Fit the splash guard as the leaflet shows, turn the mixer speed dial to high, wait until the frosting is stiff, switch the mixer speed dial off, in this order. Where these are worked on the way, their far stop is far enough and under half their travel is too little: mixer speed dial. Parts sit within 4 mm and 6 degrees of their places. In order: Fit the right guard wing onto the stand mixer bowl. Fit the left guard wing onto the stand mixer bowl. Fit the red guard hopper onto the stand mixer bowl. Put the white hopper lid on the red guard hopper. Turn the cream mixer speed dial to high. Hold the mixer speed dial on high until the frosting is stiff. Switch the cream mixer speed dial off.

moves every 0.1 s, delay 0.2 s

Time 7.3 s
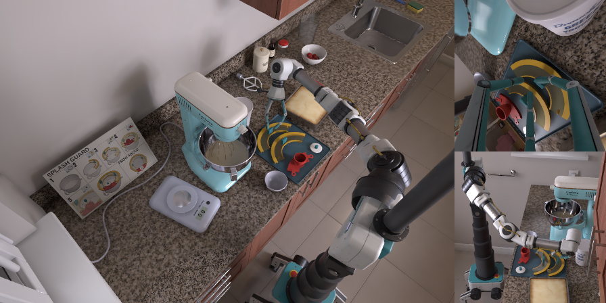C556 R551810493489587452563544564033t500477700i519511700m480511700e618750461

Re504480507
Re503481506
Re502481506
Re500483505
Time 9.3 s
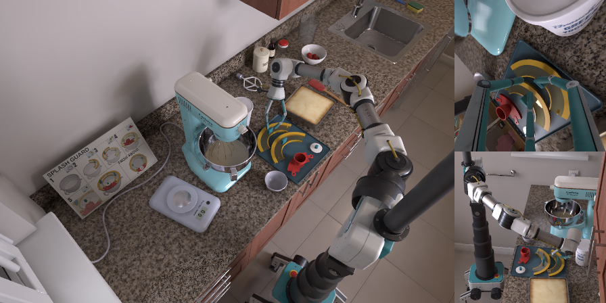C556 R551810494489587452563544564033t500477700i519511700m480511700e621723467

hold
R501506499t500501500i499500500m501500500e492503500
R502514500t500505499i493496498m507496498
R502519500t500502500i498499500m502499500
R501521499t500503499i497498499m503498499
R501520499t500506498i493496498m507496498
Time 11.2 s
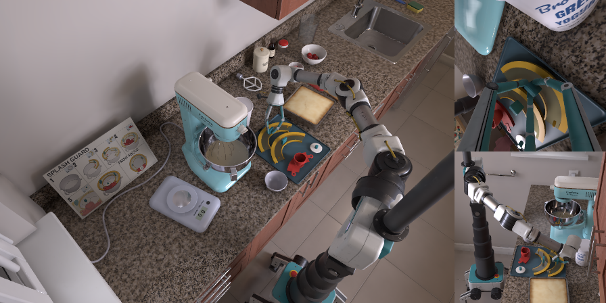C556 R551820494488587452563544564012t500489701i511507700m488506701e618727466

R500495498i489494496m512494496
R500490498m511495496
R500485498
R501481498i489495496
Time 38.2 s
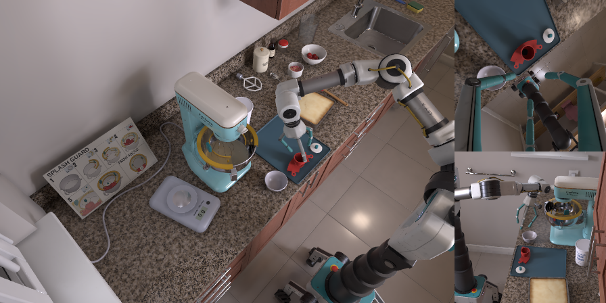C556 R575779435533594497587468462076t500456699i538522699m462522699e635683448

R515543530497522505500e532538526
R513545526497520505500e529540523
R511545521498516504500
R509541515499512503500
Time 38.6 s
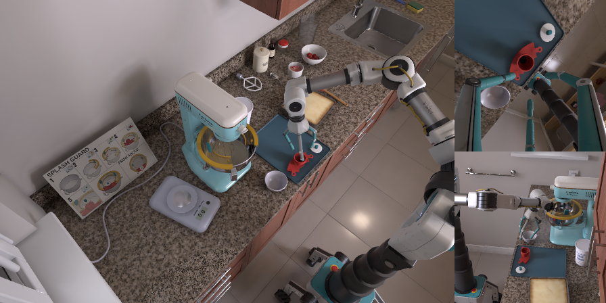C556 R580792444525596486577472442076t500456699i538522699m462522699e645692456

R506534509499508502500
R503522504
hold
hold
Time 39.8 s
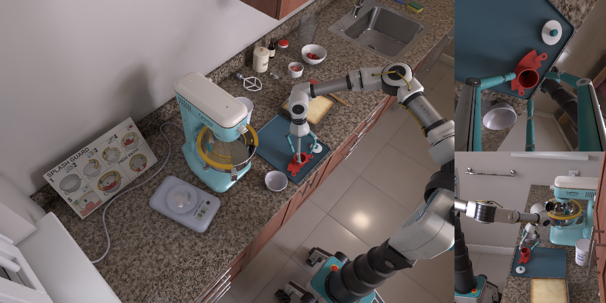C556 R582807450519596481568473432076t500456699i538522699m462522699e651704461

hold
hold
R500506498501500500500t500502500i497498500m503499500
R500513498501499500500t500509499i489494499m511494499
R500519498t500503500i496498500m504498500
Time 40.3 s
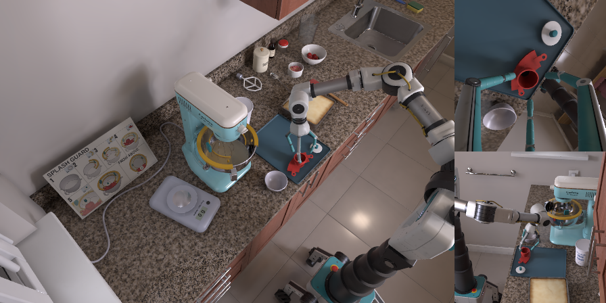C556 R582807450519596481568473432076t500456699i538522699m462522699e652704461

R500520498t500499500i502501500m498501500
R500519498
R500518498
R500512498
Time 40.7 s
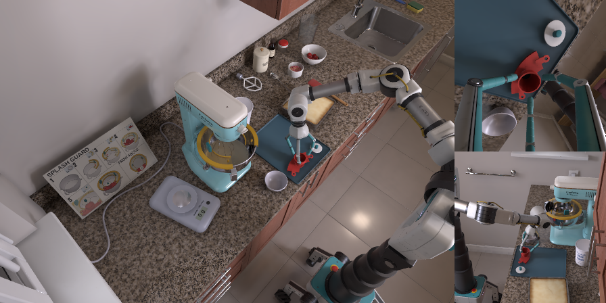C556 R582813450520596482569473433068t500459699i535520699m465520699e650708461

hold
hold
Rt500502500i498499500m502499500
Rt500505500i496498500m504498500
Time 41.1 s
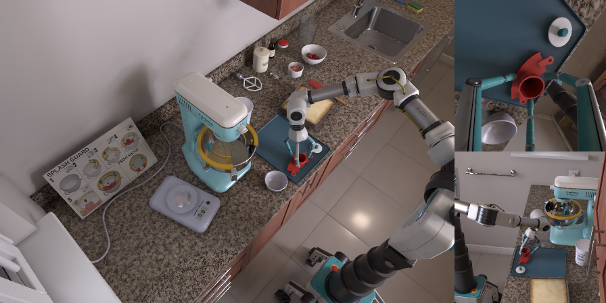C556 R582817450520596482569473433071t500458699i536521699m463521699e649710461

hold
Rt500505500i496498500m504498500
Rt500504500i496498500m504498500
Rt500504500i496498500m504498500
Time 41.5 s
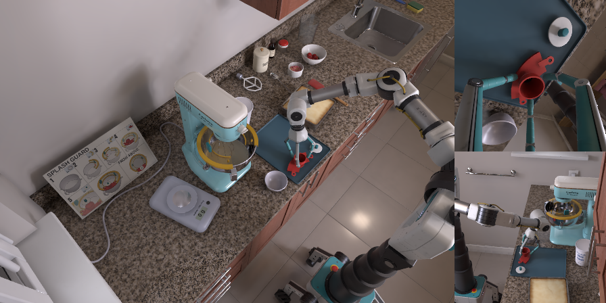C556 R582817450519596482569473433064t500462699i533519699m466520699e649710461

Rt500504500i496498500m504498500
Rt500504500i496498500m504498500
Rt500501500i499499500m500499500
Rt500508499i489494498m510494498
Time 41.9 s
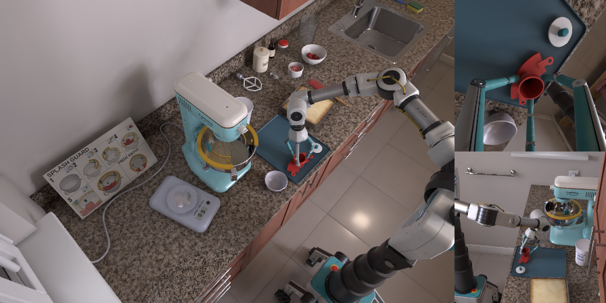C556 R582817450519596482569473433055t500467699i529517700m470517699e650710461

Rt500515496i479488494m520488494
Rt500521494i473484491m527485491
hold
R500495498m526485492
R500491498
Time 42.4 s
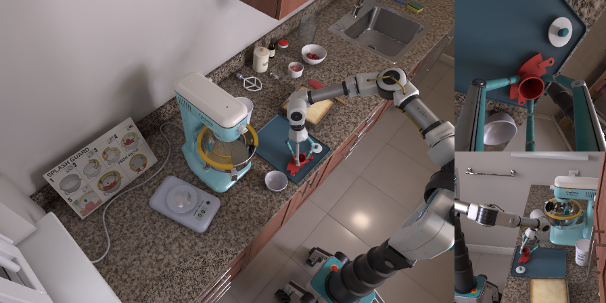C556 R582817450519596482569473433051t500470699i527517699m472517699e650710461

R500485499t500518495
R500481499
R500474498
R500469498
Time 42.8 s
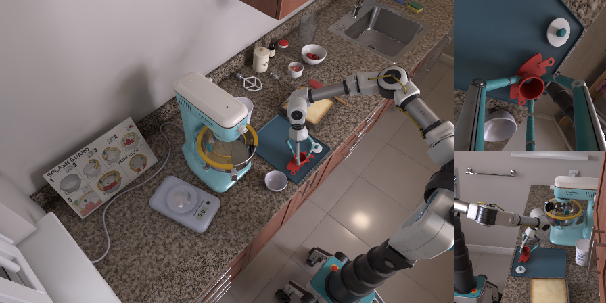C556 R582815450519596482569473433051t500470698i527517699m472517699e650709461

R500468498
R501472498
R500480498
hold
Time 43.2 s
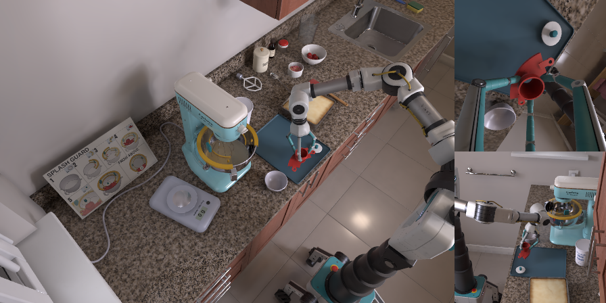C556 R582806450519596482569474433051t500470698i527517699m472516699e652704462

hold
Rm526486492
hold
hold
R498491496501494500500e495493497
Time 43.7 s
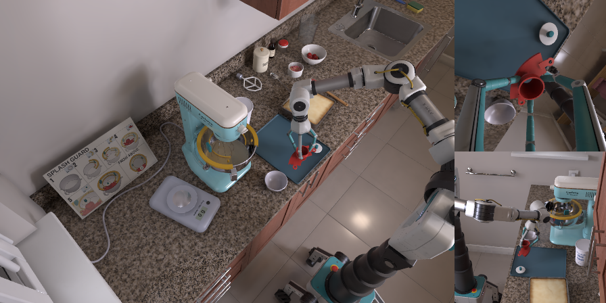C556 R582802450519596482569473433051t500470698i527517699m472517699e652702462

R495483492501487500500
R492475489500481500500
R490472487500477499500
R490470487500476499500
R490470486500475499500
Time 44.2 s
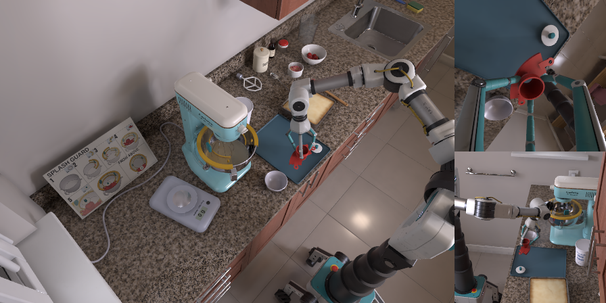C556 R581799449521596484576474440051t500470698i527517699m472517699e650699460

R490469486500475499500
R490469485500475499500
R490469485500475499500
R490469486500475499500
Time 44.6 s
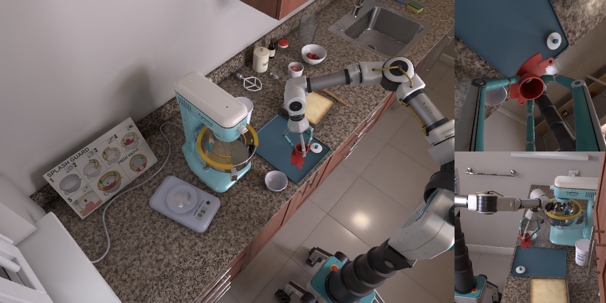C556 R578789445526596491589473463051t500470698i527517699m472517699e645694457

R490470486500475499500
R490471486500475499500
R490473485500475500500
R490474485500475500500t500518496i475483491m527487492e491484489
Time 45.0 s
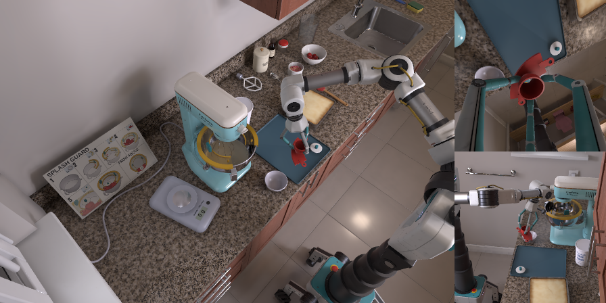C556 R575779441528596499596472493051t500470698i527517699m472517699e640688453

R489475485500475500500
R489476485501475499500
R488478485500475499500
R488480485500475499500i473485491m526486492
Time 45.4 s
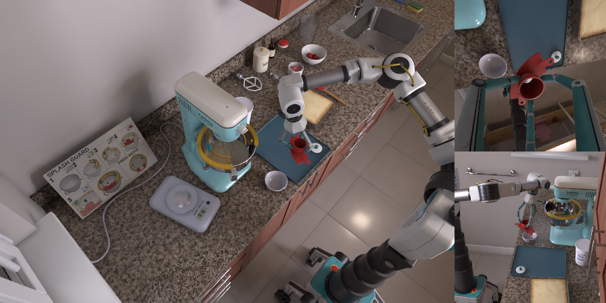C556 R571770438527596507594472520051t500470698i528516699m473517699e636683449

R487482485500475500500
R488483485500475500500
R487484484500475500500
R487486484501475500500
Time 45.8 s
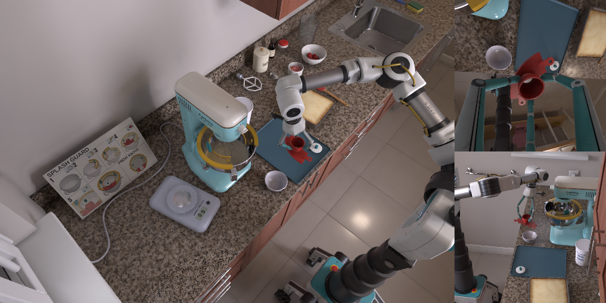C556 R567764434525596515584471545051t500470698i528516699m473517699e633680445

R486488484501475500500
R486489484500475500500
R485490484500475500500
R485491484500475500500
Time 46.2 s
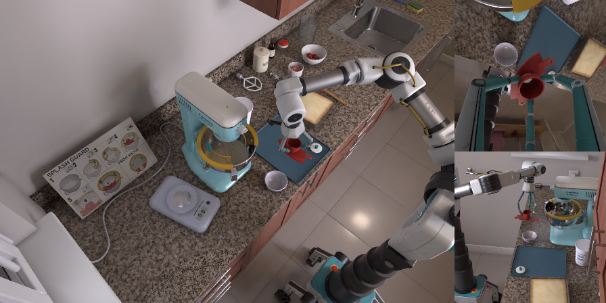C556 R562760430520596522568471567051t500470698i528516699m473517699e631677442

R485491484500475500500e494494492
R486491485500475500500
R486491484500475500500
R485491484500475500500
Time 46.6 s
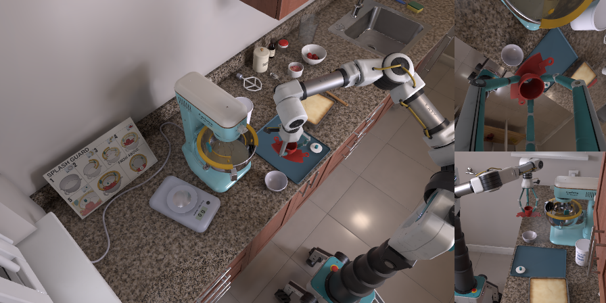C556 R558758426515596526550470582051t500470698i528516699m473517699e629676440

R485492485500475500500
R485492485500475500500
R485493486500475500500
R484493487501475500500
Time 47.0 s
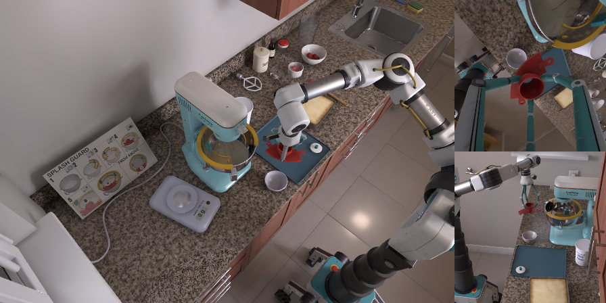C556 R552755422507596529525470592051t500470698i528516699m473517699e627675438

R483494488501475500500
R482495489500475500500i473485491m526485492
R480496491500475500500
R480497493500475500500
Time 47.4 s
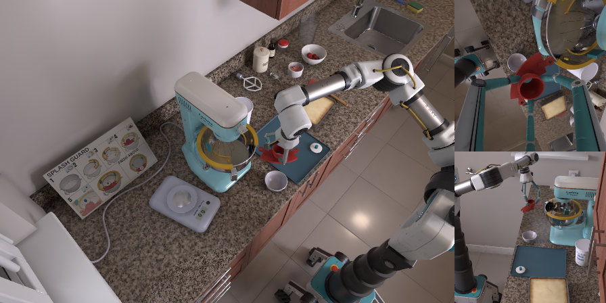C556 R546753418499595530498470595051t500470698i528516699m473517699e626674437

R478498495500475500500
R477499496500475501500
R475500498500475501500
R474501500500475500500e495509500
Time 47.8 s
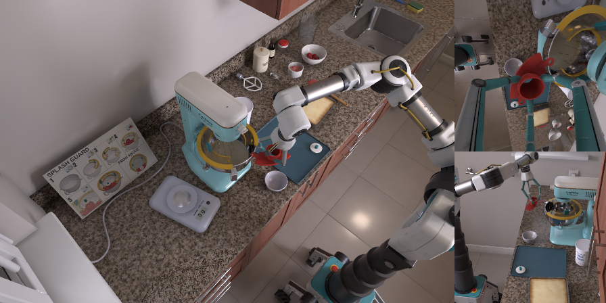C556 R538753416490596528468470590051t500470698i527517699m472517699e624677436

R473502501500475500500
R472503502501475500500
R472504505501478501500
R472504509500481501500
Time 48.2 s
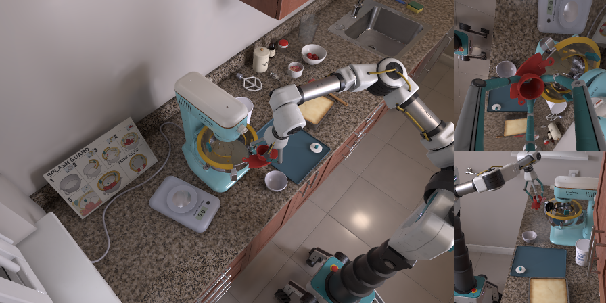C556 R529753416483596524444471578051t500470698i527517699m472517699e622680436

R474504512500487501500
R477504514500492500500
R479504514
R482504514
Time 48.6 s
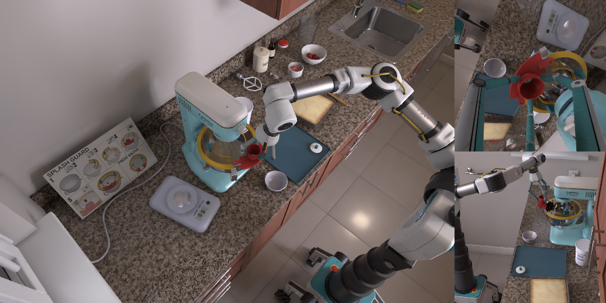C556 R520755419478596520430470565051t500470698i527517699m472517699e619684435

R488503510
hold
hold
hold
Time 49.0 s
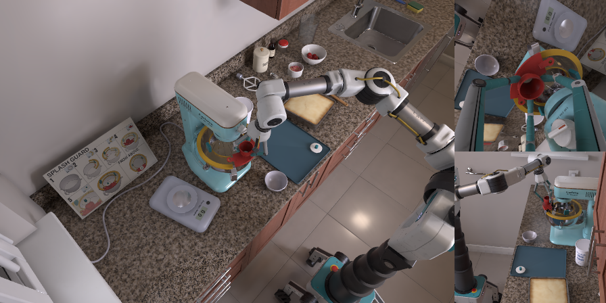C556 R515756424478596520429471564051t500470698i527517699m472517699e616686434

hold
R499502499
R499506500500499500500
R499509500
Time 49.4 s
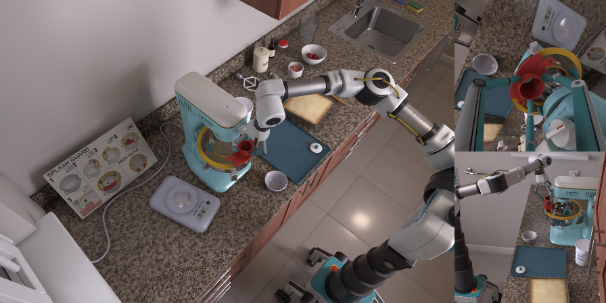C556 R514757424478596520429470563051t500470698i527517699m472517699e616687434

R500510500
R500511499
R500510498
R500507498t500517496i474484491m527487492
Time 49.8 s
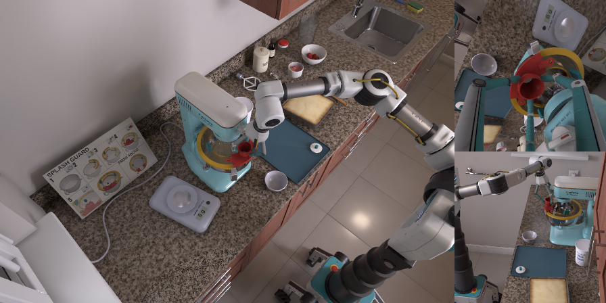C556 R514760425478596519428471563051t500470698i527517699m472517699e616689435

hold
hold
hold
hold
Rt500513497i480488493m520489494
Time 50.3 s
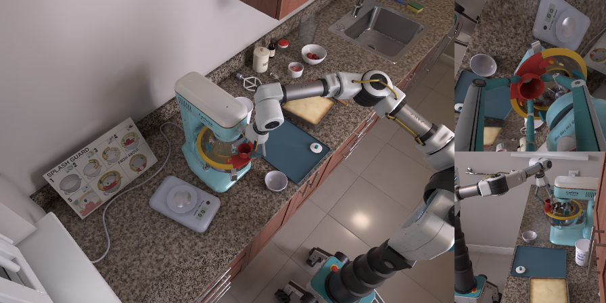C556 R514762425478596519428471563051t500469698i528517699m472517699e616689435

Rt500504499i493496498m507496498
Rt500499500i501500500m499500500
Rt500499500i501500500m499501500
Rt500498500i501501500m499501500
Rt500498500i501501500m499501500
Rt500494500i505503500m495502500
Rt500493500i506503500m494503500
Rt500494501m495502501
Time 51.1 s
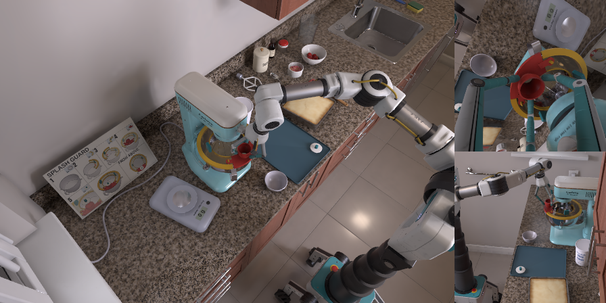C556 R514762425478596519428471563059t500465698i531519699m469519699e616690435

hold
R500498498
R501491497t500499500
R503483496
R509477492
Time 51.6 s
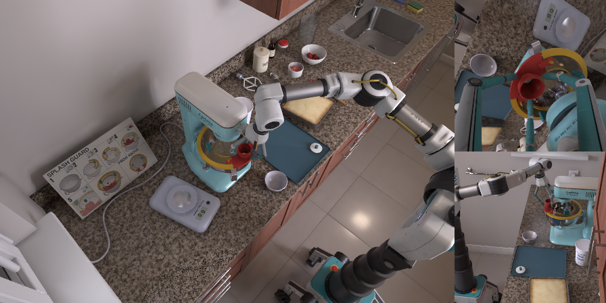C556 R514762425478596519428471563070t500459699i536521699m464521700e616689435

R517476487
R529480481
R539484478t500503500i498499500m503498499
R549495484t500508500i493496500m507495499
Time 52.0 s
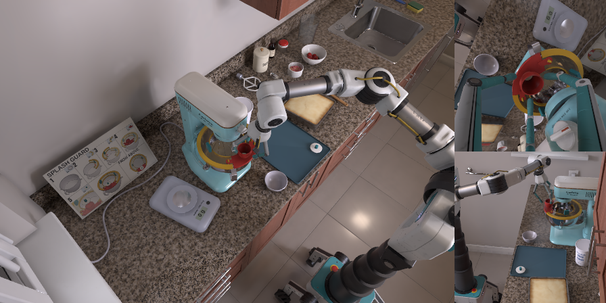C556 R516756423478595520428470563071t500458699i536521699m464521700e618686435

R554506494499501499500t500512500i490494500m510494500e536493527
R554519510t500512500i490494500m510494500e540501531
R552528524499501498500t500512500i490494500m510495500e542508533
R550533532499501498500t500510500i490494500m509495500e545514534
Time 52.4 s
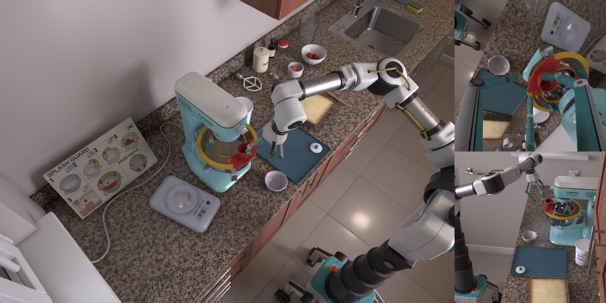C556 R532755418477595520428470563052t500468699i528517699m472516699e631681444

R550535535499501498500t500510497i487492496m513492496e546518533
R550535535499501498500t500501500i500499500m500499500e548520531
R550534536499501498500t500501500i498499500m502499500e550519528
R551532536499501498500t500514496i483490494m517491494e552519525
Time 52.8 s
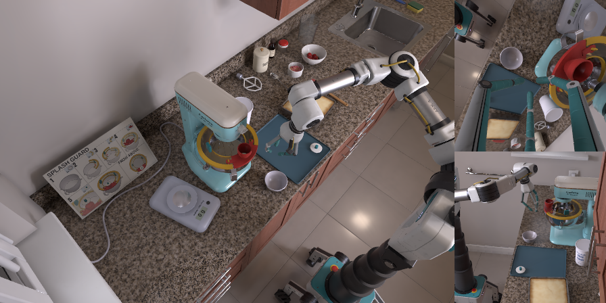C556 R547764427479596519429471564026t500480699i517510698m483510699e642684452

R551531537499501498500t500500501i500500501m500501501e553519522
R552530537e557519520
R551529537499502499500
R551529537m496502501
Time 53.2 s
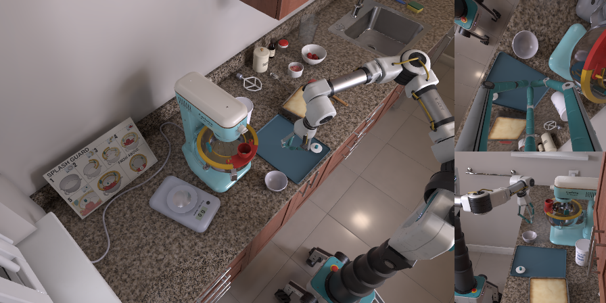C556 R566776441480596518429474565011t500486698i510505697m490506697e663692462

R551530537499502499500
R551532537499501498500
R550533536
R549534535e553521501
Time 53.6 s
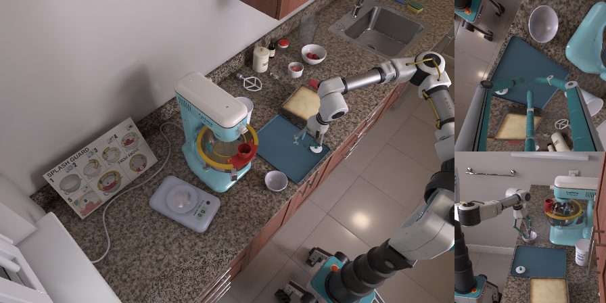C556 R580785452481597517430475567027t500480700i517510699m483510699e677697465

R547536534500501499500e550520499
R541537530e539517497
R534538524500501499500
R524536517
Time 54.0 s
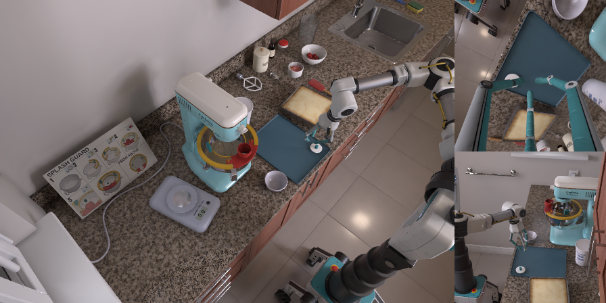C556 R598798465483597516430476567027t500480700i517510699m483510699e697705466

R516530511
R509520506
hold
hold
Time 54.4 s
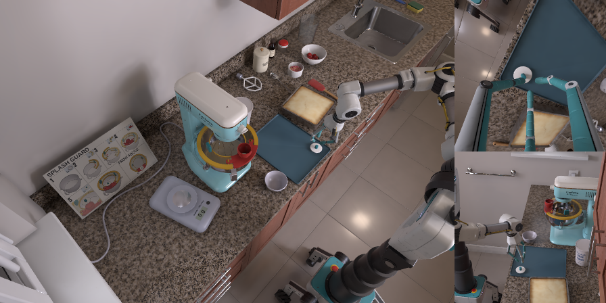C556 R606808471483597516430477568027t500480700i517510699m483510699e702708466

R501500498
hold
hold
hold
R501506498t500502500i498499500m502499500
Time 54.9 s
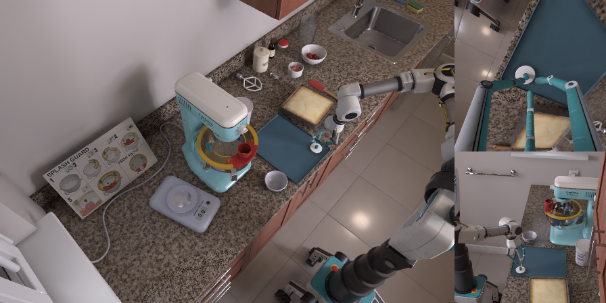C556 R607811472483597516430477568027t500480700i517510699m483510699e702710466

R502513497499501499500t500504499i495498499m504497499
R502518497t500501500i499500500m501499500
R501519498
R500519498
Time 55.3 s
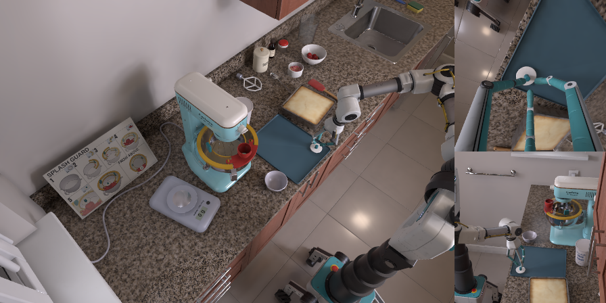C556 R608814471484597516430477568021t500483699i514508699m485508699e702710466

R501518498
R501512498
hold
hold
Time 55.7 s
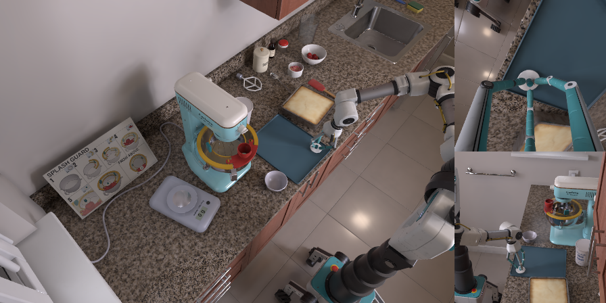C556 R608821471485598516431478569023t500482700i516509699m484509699e700713466

Rt500503500i498499500m502499500
Rt500505500i496498500m504498500
Rt500505500
Rt500505500i496498500m504498500
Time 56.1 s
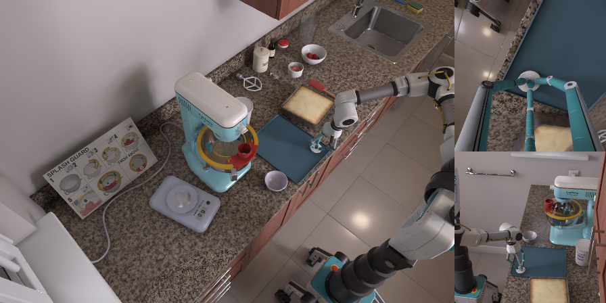C556 R608821471484598516431478569019t500485700i514508699m486508699e700713466

Rt500505500i496497500m504498500
Rt500501500i500499500m500500501
Rt500504498i495497498m505497498
Rt500505498i494496497m506496497
Rt500506498i493496497m507495497
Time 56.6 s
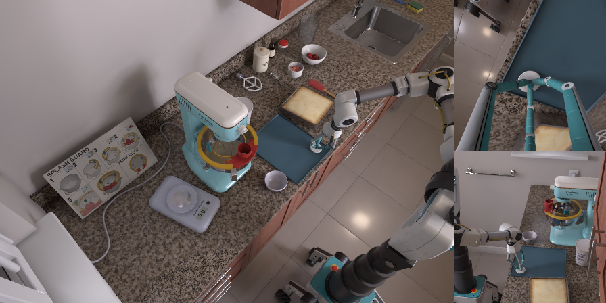C556 R608821471484598516431478569014t500488700i512507700m488507700e700713466

R500495498
R500491498m507496498
R499486499m507497498
R499482498
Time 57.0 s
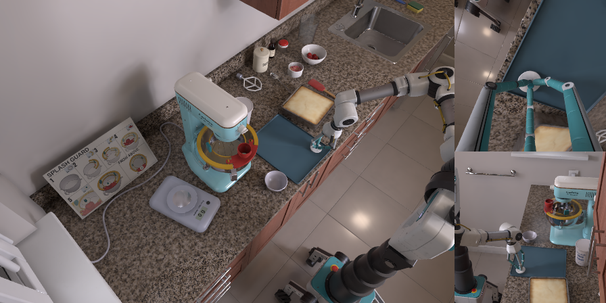C556 R608821471485598516431478569012t500489699i511507699m489506699e700713466

R500475499
R500469499
R500468499e508488498
R500471498
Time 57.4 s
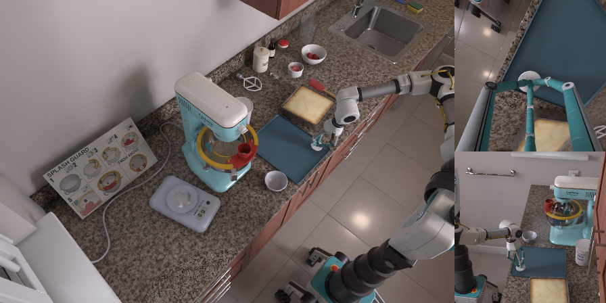C556 R608815471484598516431478568012t500489699i511507699m489507699e701712466

R499480498
hold
hold
hold
